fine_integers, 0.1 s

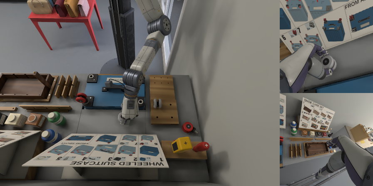R 446 68 465, 0 0 -100, 100 0 0, 96, tips 15 -12 123, 21 106 124, 4 106 125, -13 107 122, -28 104 102. L 479 551 38, 19 -18 -97, -70 -72 0, 32, tips 15 -22 124, 24 -70 125, 6 -68 124, -10 -43 56, -22 -42 51. Base. Camera 618 762 723, -38 -30 -87, -63 78 1
44646,6796,46541,22211,22211,-3,9600,1493,-1202,12307,2112,10563,12425,394,10632,12533,-1255,10667,12163,-2815,10435,10223,47877,55147,3790,27950,-11377,3696,3170,1521,-2221,12372,2372,-6994,12500,591,-6790,12437,-1001,-4312,5570,-2196,-4187,5053,0,0,0

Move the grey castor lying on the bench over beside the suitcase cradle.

44606,6773,46556,22214,22215,0,9600,1492,-1200,12307,2112,10562,12425,393,10631,12533,-1256,10666,12164,-2816,10434,10224,48368,54777,2492,27684,-11885,3751,1675,1701,-4010,11974,2271,-6003,12234,555,-6033,12225,-1013,-4337,5561,-2126,-4102,5091,9,-16,2
